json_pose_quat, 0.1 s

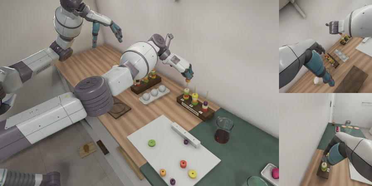R 1053 48 197, 46 12 -88, 25 -97 0, 0, tips 22 45 153, 24 72 155, 8 54 93. L 689 274 398, 0 0 -100, -100 0 0, 119, tips 22 14 152, 30 -130 154, 6 -130 154. Base. Camera 584 -700 756, 19 78 -60, 94 -32 -11
{"right": {"position": [1.053, 0.048, 0.197], "rotation": [0.030, -0.963, -0.121, -0.241], "gripper": 0.000, "thumb": [0.022, 0.045, 0.153], "index": [0.024, 0.072, 0.155], "middle": [0.008, 0.054, 0.093]}, "left": {"position": [0.689, 0.274, 0.398], "rotation": [0.000, 0.707, -0.707, 0.000], "gripper": 0.119, "thumb": [0.022, 0.014, 0.152], "index": [0.030, -0.130, 0.154], "middle": [0.006, -0.130, 0.154]}, "base": [0.000, 0.000, 0.000]}

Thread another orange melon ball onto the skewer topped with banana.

{"right": {"position": [1.053, 0.049, 0.188], "thumb": [0.022, 0.047, 0.152], "index": [0.024, 0.070, 0.154], "middle": [0.008, 0.054, 0.092]}}
